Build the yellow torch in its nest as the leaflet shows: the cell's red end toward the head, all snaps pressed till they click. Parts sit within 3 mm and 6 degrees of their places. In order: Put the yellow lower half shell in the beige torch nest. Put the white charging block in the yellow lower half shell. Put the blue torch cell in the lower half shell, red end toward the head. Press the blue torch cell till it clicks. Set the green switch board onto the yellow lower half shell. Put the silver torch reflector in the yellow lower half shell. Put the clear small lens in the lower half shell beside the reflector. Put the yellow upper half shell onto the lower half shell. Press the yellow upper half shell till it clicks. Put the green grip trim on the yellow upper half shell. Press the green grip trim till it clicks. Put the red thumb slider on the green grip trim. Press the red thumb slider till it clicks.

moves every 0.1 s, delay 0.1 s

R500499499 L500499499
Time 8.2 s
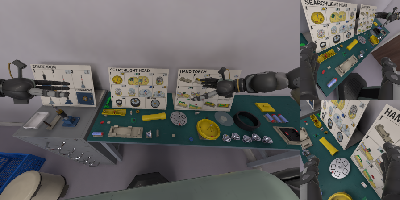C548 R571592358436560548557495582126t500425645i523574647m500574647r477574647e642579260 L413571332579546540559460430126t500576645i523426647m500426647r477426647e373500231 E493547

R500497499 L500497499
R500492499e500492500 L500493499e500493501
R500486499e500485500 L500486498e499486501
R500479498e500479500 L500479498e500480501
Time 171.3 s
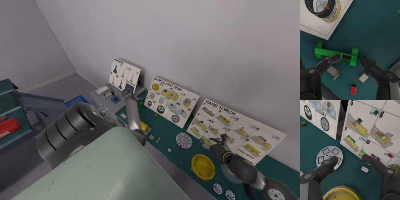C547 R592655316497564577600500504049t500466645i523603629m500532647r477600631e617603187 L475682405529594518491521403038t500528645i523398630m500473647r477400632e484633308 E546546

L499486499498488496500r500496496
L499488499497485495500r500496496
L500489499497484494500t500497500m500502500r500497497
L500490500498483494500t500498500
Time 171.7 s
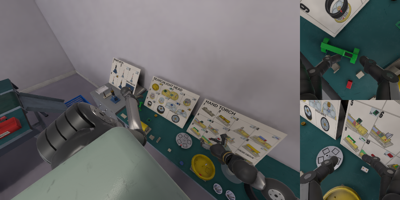C547 R592655316497564577600500504049t500466645i523603629m500532647r477600631e617603187 L475676405531593520510518402037t500528645i523398630m500474647r477401632e484632309 E546546

L500490499498483494500t500488497i500501501m500517495r500498498
L499490499499483495500t500498500i500499499m500502500r500496497
L499491499499483494500t500494498m500508498
L500491500500483494500t500502501m500495502
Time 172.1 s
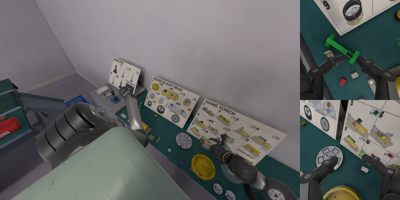C547 R592655316497564577600500504049t500466645i523603629m500532647r477600631e617603187 L474672405533591526536514408023t500522644i523398630m500482645r477400632e487632308 E546546

L500491501500483494500
L500491500500484494500t500502501
L500491500501484494500
L500492503502483494500
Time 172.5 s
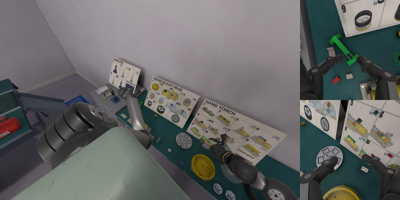C547 R592655316497564577600500504049t500466645i523603629m500532647r477600631e616603187 L475669406534587535559509420027t500523645i523399630m500479646r477398629e492631307 E546546

L501495504501485495500
L500498502500492498500
hold
hold
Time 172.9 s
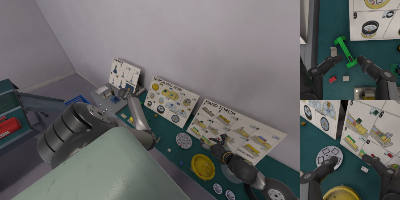C547 R592655316497564577600500504049t500466645i523603629m500532647r477600631e616603187 L475667407532585542572506431027t500523645i523399630m500478646r477397629e496629306 E546546

hold
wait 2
L500499500
hold
L499499500
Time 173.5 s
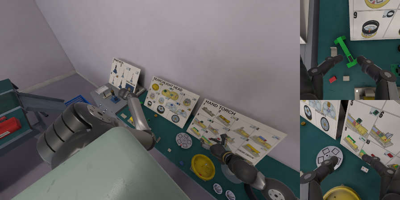C547 R592655316497564577600500504049t500466645i523603629m500532647r477600631e616603187 L475667407532585542572506431027t500523645i523399630m500478646r477397629e496629306 E546546

hold
hold
hold
L498499500501499500500
L495499500 B500499498
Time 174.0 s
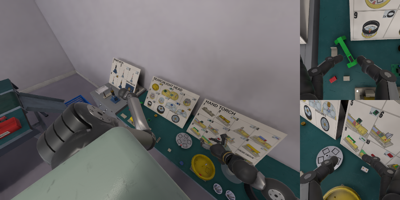C547 R592655316497564577600500504049t500466645i523603629m500532647r477600631e616603187 L475667407532585542572506431027t500523645i523399630m500478646r477397629e496629306 E546546

L492499500500499500500 B500497495
L488499501500498500500 B500496492
L484499501500498500500 B500495490
L481499502500498500500 B499494488
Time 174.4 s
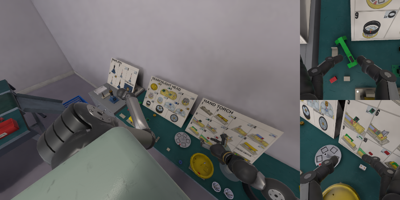C547 R592655316497564577600500504049t500466645i523603629m500532647r477600631e617603188 L471667408531585543574507433027t500523645i523399630m500478646r477397629e496629308 E546546

L477499502500497500500 B499493487
L475499502500497500500 B499492485
L472499502500497500500 B500491483
L470499502500496500500 B500490481
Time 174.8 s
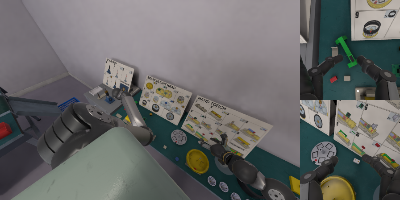C547 R592655316497564577600500504049t500466645i523603629m500532647r477600631e617603188 L461667409530585544576506436027t500523645i523399630m500478646r477397629e492629312 E546546

L468498502500496500500 B499489480
L466499501500496500500 B499489479
L464498500500495500500 B499489478
L462499500500495500500 B499488477
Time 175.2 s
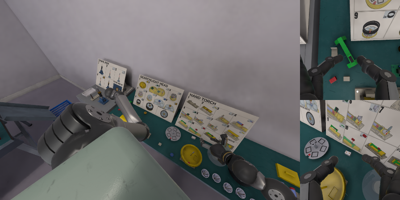C547 R592655316497564577600500504049t500466645i523603629m500532647r477600631e616603189 L446667411527585545580506441027t500523645i523399630m500478646r477397629e487628317 E546546

L462499500500495500500 B499487476
L461499499501495501500 B499487476
L462498498501496501500 B499488476
L462498497500496500500 B499488477
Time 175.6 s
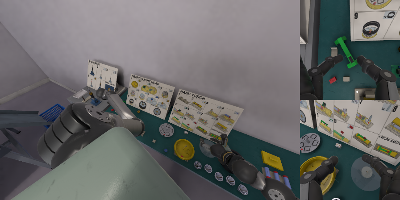C547 R592655316497564577600500504049t500466645i523603629m500532647r477600631e616603189 L430667411524585548584506447027t500523645i523399630m500478646r477397629e480627323 E546546

L462499497500495500500 B499488477
L464500497500495500500 B499488478
L466499496500495500500 B499489478
L467498495500496501500 B499489479
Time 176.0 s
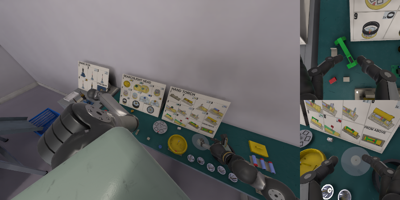C547 R592655316497564577600500504049t500466645i523603629m500532647r477600631e617603189 L414667410521585549588506452027t500523645i523399630m500478646r477397629e472625328 E546546

L469498495500496501500 B499490480
L472499495500496500500 B499491482
L474499496500497500500 B500492484
L477500496500498500500 B500492486
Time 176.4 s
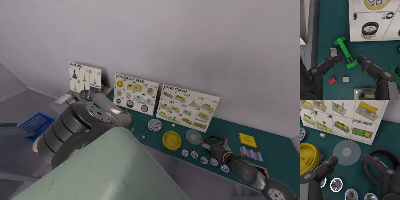C547 R592655316497564577600500504049t500466645i523603629m500532647r477600631e617603188 L401667408518585550590506458027t500523645i523399630m500478646r477397629e465623332 E546546

L481499496500498500500 B500493488
L484498496500498500500 B499494489
L487498496500498500500 B499496492
L491499497 B500497494
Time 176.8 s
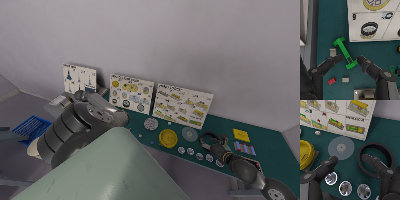C547 R592655316497564577600500504049t500466645i523603629m500532647r477600631e617603188 L393667407517585551592506460027t500523645i523399630m500478646r477397629e459622333 E546546

L495499498500499501500 B500498496
L498500499
hold
hold
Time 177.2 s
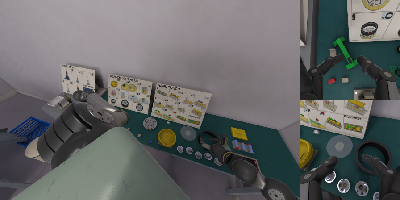C547 R592655316497564577600500504049t500466645i523603629m500532647r477600631e617603187 L391667407515585551592507461027t500523645i523399630m500478646r477397629e459621333 E546546

L500499499500499500500
L499502502501494500500
L498505505503488499500
L499506506504485499500
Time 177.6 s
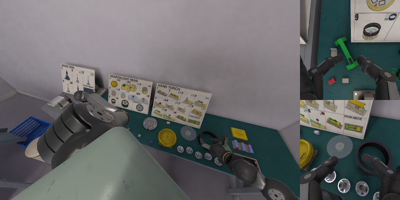C547 R592655316497564577600500504049t500466645i523603629m500532647r477600631e617603187 L391668408512584552594507467027t500523645i523399630m500478646r477397629e460621334 E546546

L499506505504484500500
L499507504503484500500
L499507503503485500500
L499507503504485500500
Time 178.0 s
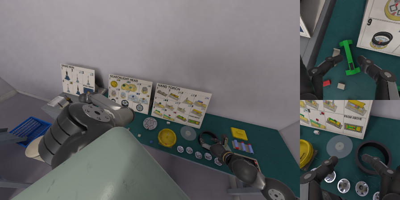C547 R592655316497564577600500504049t500466645i523603629m500532647r477600631e617603187 L390672410500581558599507490027t500523645i523399630m500478646r477397629e467618337 E546546

L499507504504484500500
L499508504503484501500
L500509503503486501500
L500506501502491500500
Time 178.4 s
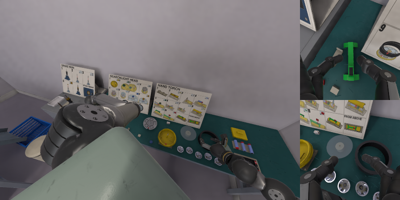C547 R592655316497564577600500504049t500466645i523603629m500532647r477600631e617603187 L389676412486578561599507514027t500523645i523399630m500478646r477397629e475613342 E546546

hold
hold
hold
hold
hold
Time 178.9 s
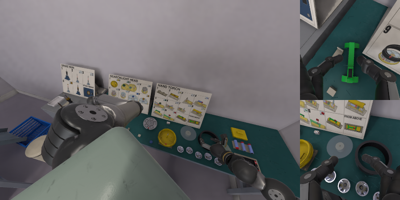C547 R592655316497564577600500504049t500466645i523603629m500532647r477600631e617603187 L389677413483578561598507519027t500523645i523399630m500478646r477397629e478611343 E546546

L501498498
hold
hold
hold
L500507499500500501500
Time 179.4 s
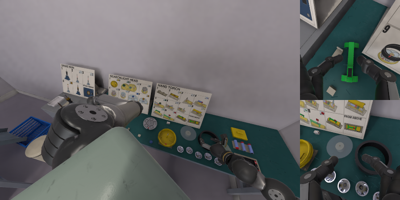C547 R592655316497564577600500504049t500466645i523603629m500532647r477600631e617603187 L389677412483578561598507519027t500523645i523399630m500478646r477397629e478611343 E546546

L501516499
L501517499
L500514499
L500511499
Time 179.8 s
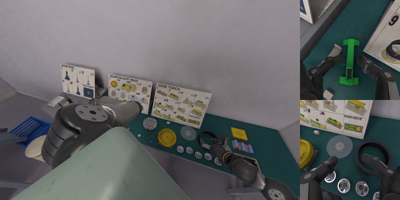C547 R592655316497564577600500504049t500466645i523603629m500532647r477600631e617603187 L389683412483578561598507519027t500523645i523399630m500478646r477397629e477611343 E546546

L500509499
L500504499
hold
hold
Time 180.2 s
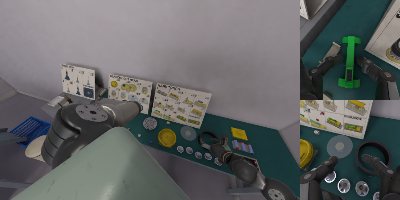C547 R592655316497564577600500504049t500466645i523603629m500532647r477600631e617603187 L389686413482577561598508519027t500523645i523399630m500478646r477397629e476611343 E546546

Lt500497500m500503500
Lt500496500m500505500
Lt500496500
Lt500495500m500505500
Lt500496500m500505500
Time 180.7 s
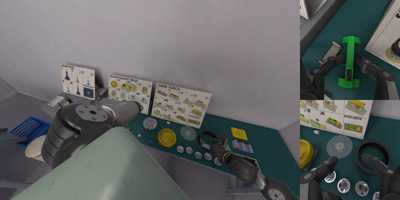C547 R592655316497564577600500504049t500466645i523603629m500532647r477600631e617603187 L389686412482577561598507519020t500520645i523399630m500483647r477397629e476611343 E546546

Lt500496500
Lt500499500
Lt500496499i500501500m500507498r500502502
Li500504503m500507497r500506505
Li500504503m500505498
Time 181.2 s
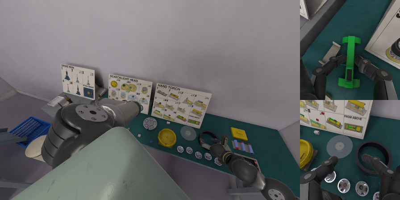C547 R592655316497564577600500504049t500466645i523603629m500532647r477600631e617603187 L389686412482577561598507519013t500517645i523399631m500487647r477398629e476611343 E546546

L500497499t500496499i500502501r500505504
L500495499i500499499r500505504
L500492499i500498498r500505504
L500489499i500497498m500505498
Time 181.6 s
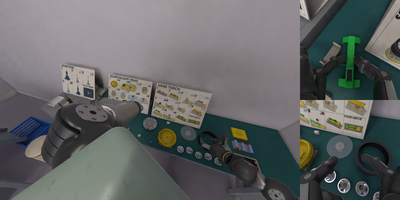C547 R592655316497564577600500504049t500466645i523603629m500532647r477600631e617603187 L389686412482577561598508519011t500516645i523408638m500487646r477404635e477611343 E546546

L501489499t500496499i500497498m500506498
Li500497498
Li500499499
hold
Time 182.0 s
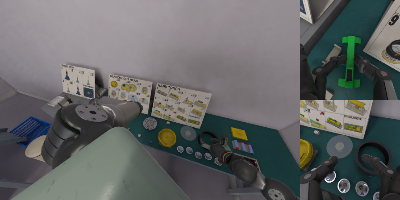C547 R592655316497564577600500504049t500466645i523603629m500532647r477600631e617603187 L389682412482577561598507519011t500516645i523406637m500487646r477408638e478611343 E546546

Lt500495498i500501500
Li500503502m500507498r500501500
L500496497500499500500i500505503
L502487491500494500500i500506504m500508497r500502501
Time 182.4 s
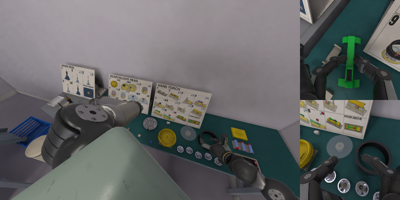C547 R592655316497564577600500504049t500466645i523603629m500532647r477600631e617603187 L389682412482577561598507519011t500516645i523408637m500487646r477408638e478611343 E546546

L506477485500488500500r500505503
L509474479500484500500i500504502r500507504e533488500
L511476475500482500500t500494498i500503502m500509497e535486500
L510480474500481500500i500504502r500506503e534486498
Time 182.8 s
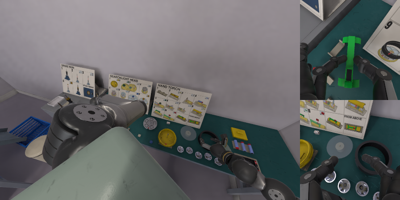C547 R592655316497564577600500504049t500466645i523603629m500532647r477600631e617603187 L391675407473577557594507533011t500516645i523414641m500487646r477413641e487609342 E546546

L510484474500480499500i500504502r500506503
L510486473500480499500
L510489473500481500500i500503501r500504502
L510491472500481500500i500503501
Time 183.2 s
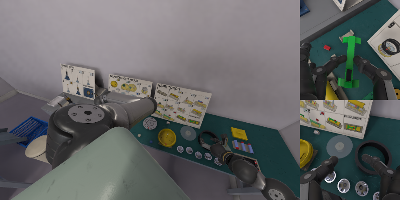C547 R592655316497564577600500504049t500466645i523603629m500532647r477600631e617603187 L396668395459578548581506559010t500515645i523418643m500487647r477420644e500602342 E546546

L511493472500481499500i500503501
L511494472500480499500
L511497471500481500500
L511501469500481500500
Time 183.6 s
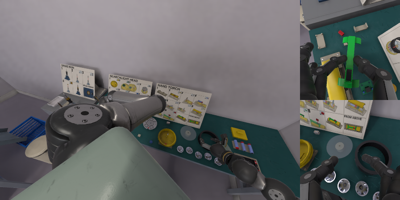C547 R592655316497564577600500504049t500466645i523603629m500532647r477600631e617603187 L400664384448578534560505579010t500515645i523422645m500487647r477422645e511596339 E546546

L511505469500481500500
L510511473500483500500
L508516479500486500500
L504512488500492500500
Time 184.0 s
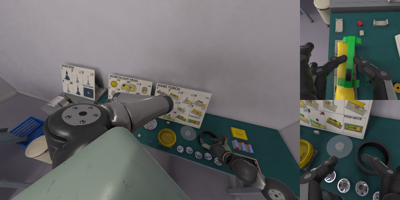C547 R592655316497564577600500504049t500466645i523603629m500532647r477600631e616603187 L405667371440578519537505593010t500515645i523422645m500487647r477422645e518593335 E546546

hold
hold
hold
hold
hold
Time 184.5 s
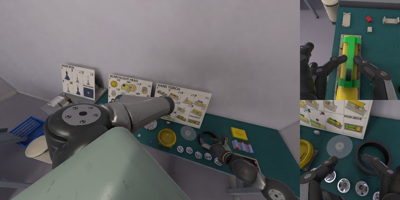C547 R592655316497564577600500504049t500466645i523603629m500532647r477600631e617603187 L406670368439578515530505595010t500515645i523422645m500487647r477422645e519593334 E546546

L499500500
hold
L499500500
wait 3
L499500498500499500500
L499502497499499500500
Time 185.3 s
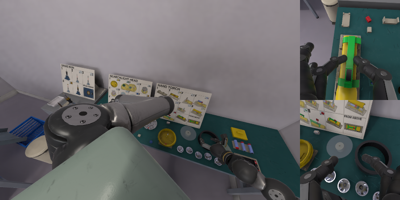C547 R592655316497564577600500504049t500466645i523603629m500532647r477600631e617603187 L406670368439578515530505595010t500515645i523422645m500487647r477422645e518593334 E546546

L500504497
L500504498e500498501
L500504498e500498501
L499504499e499501500
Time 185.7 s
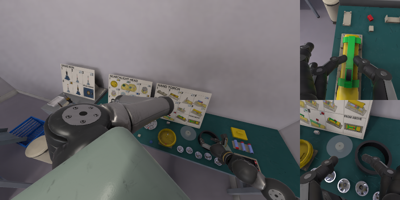C547 R592655316497564577600500504049t500466645i523603629m500532647r477600631e617603187 L406672367439578514529506595010t500515645i523422645m500487647r477422645e518593334 E546546

L499505499
L500504499
L500503499
hold
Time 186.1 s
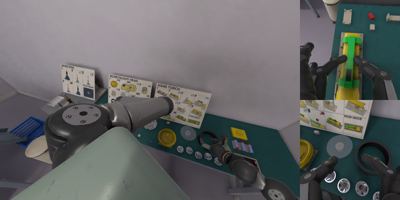C547 R592655316497564577600500504049t500466645i523603629m500532647r477600631e617603187 L406674367439578514529506595010t500515645i523422645m500487647r477422645e518594334 E546546

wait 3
Lt500496498m500507497
Lt500499499m500502499
Lt500501500m500499500
hold
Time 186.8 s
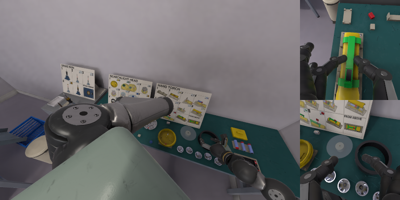C547 R592655316497564577600500504049t500466645i523603629m500532647r477600631e616603187 L406675367439578514529506595012t500516644i523422645m500487647r477422645e517594334 E546546

Lt500501500m500499500
Lt500501500m500499500
Lt500503500m500497500
Lt500504500m500497500
Lt500503500i500491495m500497500r500491495
